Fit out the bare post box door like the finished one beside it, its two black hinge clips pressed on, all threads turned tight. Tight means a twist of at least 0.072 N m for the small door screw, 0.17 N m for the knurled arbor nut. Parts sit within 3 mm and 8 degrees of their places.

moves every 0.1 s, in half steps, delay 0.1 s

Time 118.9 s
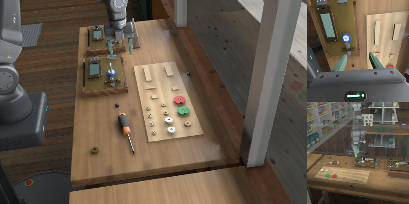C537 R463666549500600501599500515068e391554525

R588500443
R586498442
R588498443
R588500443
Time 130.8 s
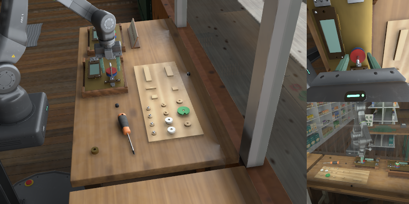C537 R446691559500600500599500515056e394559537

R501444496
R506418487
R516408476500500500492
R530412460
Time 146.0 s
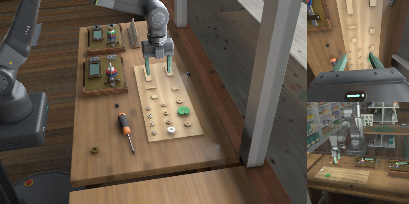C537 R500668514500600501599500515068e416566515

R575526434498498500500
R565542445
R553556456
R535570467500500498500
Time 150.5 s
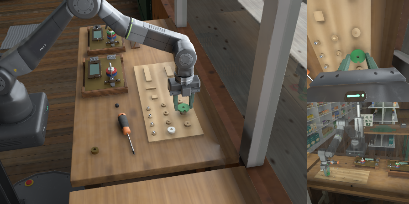C537 R520695496500600500599500515046e442590507

R465422529
R447424544
R433440555
R426458564
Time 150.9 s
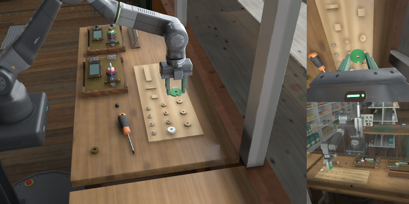C537 R512681503500600500599500515046e432579510

R421472567
R419484567
R419490567
R419494569
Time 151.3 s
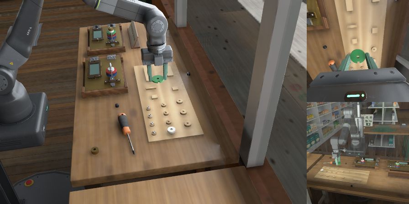C537 R495675517500600500599500514046e419567516

R419496569
R419498569
R419500569
R417500568
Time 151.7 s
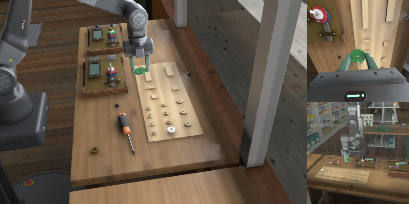C537 R478675532500600500599500515046e406560521

R417500566
R419500567
R419502567
R424504563
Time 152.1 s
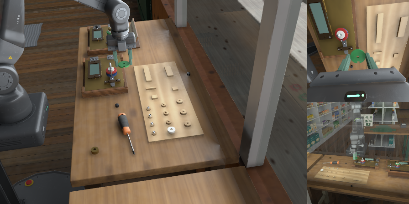C537 R460675547500600500599500514046e395556526

R431506556
R447512544
R463514529
R482510513
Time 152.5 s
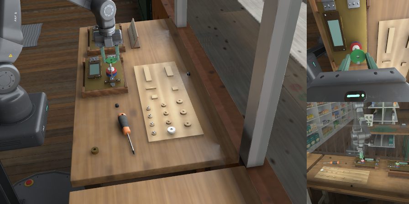C537 R447678559500600500599500515046e388554530

hold
R498500498
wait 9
R498500498
R498502498
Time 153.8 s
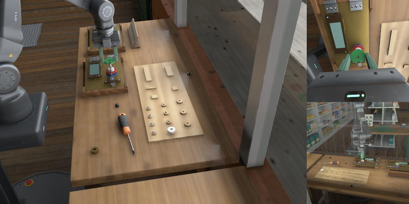C537 R446679560500600500599500515046e387554531

R500504498500498500500
R500506498
R500506498
R498508498
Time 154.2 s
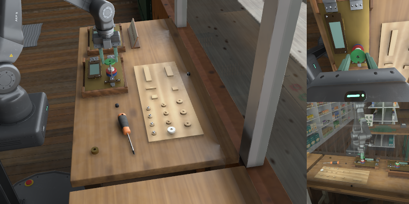C537 R446680559500600500599500515046e388555531

R498508498
R498510500
R498510500
R498508498
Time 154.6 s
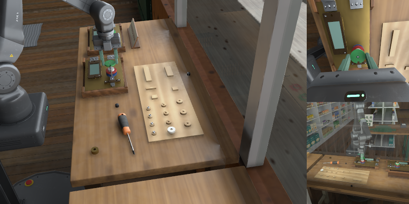C537 R446682560500600500599500515046e389555532

R498508498
R500508498
R500510500
R498510500
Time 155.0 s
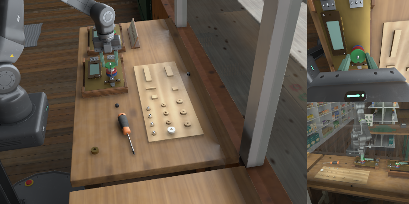C537 R446684559500600500599500515046e390556533

R498510498
R498508498
R498508498
R498508498
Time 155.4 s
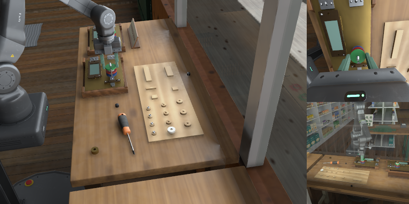C537 R446687560500600500599500515046e392557534

R498506498
hold
hold
R498500500500498500510
hold
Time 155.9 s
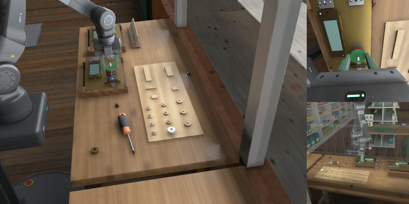C537 R446688559500600500599500516046e392557535

R498500498500500500500
hold
hold
hold
R498492500
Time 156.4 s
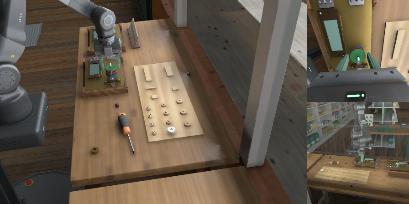C537 R446688559500600500599500516056e392557535

R500480498
R501466494
R506456487500500500492
R522444465
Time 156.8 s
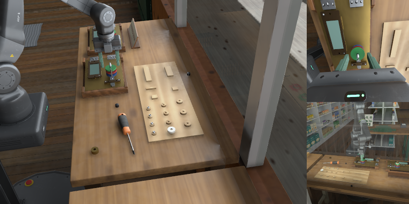C537 R446683559500600500599500516056e390556533

R542440440
R552452421
R560470412
R560484408
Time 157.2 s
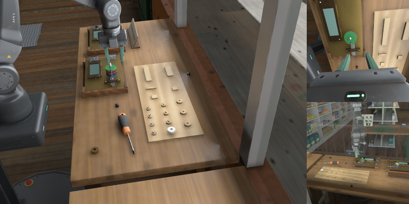C537 R455672545500600500599500516048e388553525

R563494406
R563498406500502498500
R562500408
R561498408
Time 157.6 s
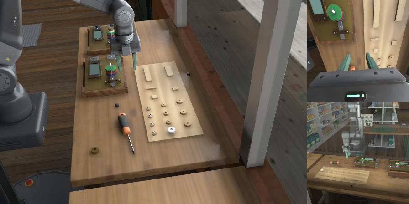C537 R469671526500600501599500515048e396555518

R561500408
R561500408
R561500408
R562500408
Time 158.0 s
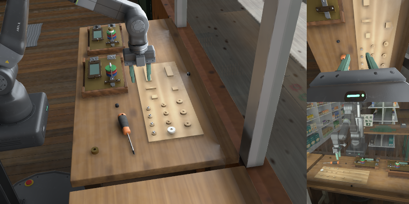C537 R483671506500600501599500515048e406559511

R562500408
R561506408
R558516412498502498500
R555530419
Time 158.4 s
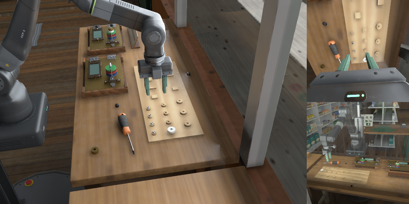C537 R497672486500600501599500515048e417565503

R549544429
R537562445
R524570461
R513566480
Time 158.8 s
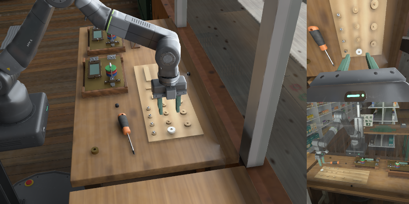C537 R507683472500600501599500514048e429576496

R505552493
R500528500
R498508502
hold
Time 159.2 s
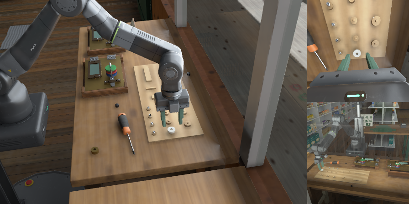C537 R508693469501600500599499514048e435582494

hold
hold
hold
R497498504
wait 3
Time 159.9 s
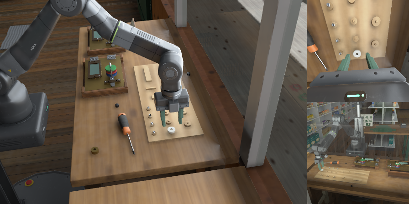C537 R508693470501600500599499514048e435582494

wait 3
R494512497500500500494
R493528493
R495532495
R498524500
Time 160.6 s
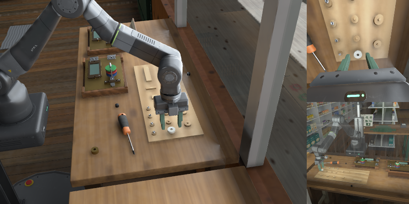C537 R508697469500600500599499514048e436583493

R498514502
R498508500
hold
hold
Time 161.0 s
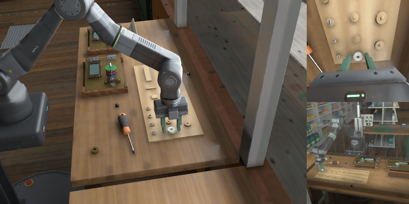C537 R507700469500600500599499514042e437585493

R500498502500500500481
hold
R498498502
hold
R498498500500500500494
hold
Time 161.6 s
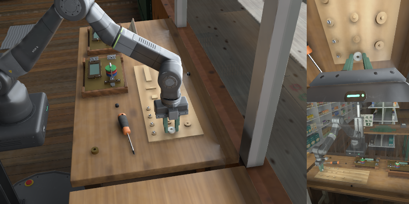C537 R508700469500600500599500514027e437585493

R498498502
hold
hold
R498488500
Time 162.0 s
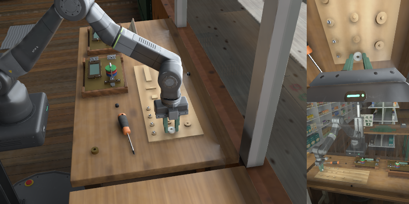C537 R507700469500600501599500514027e437585493

R498478500
R498468502
R495458507
R485438522
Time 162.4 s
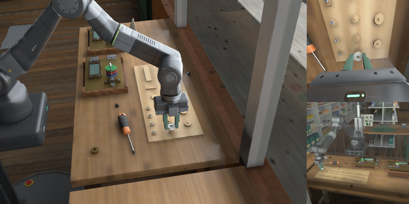C537 R507695469500600501599500514027e436583493

R472420538
R459424556
R451442569
R445460581
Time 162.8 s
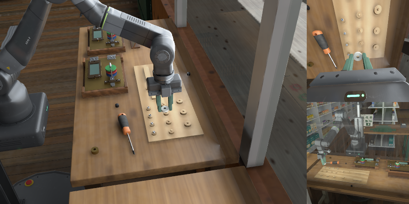C537 R501680478501600500599499514027e427573498

R442472586
R440484588
R438490586
R438494586
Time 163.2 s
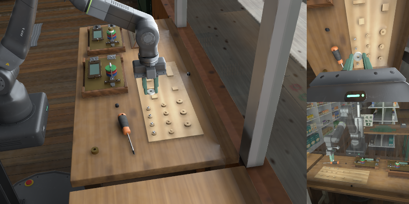C537 R489675497501600500599499514027e415564506

R438498588
R440500588
R440498588
R440498586
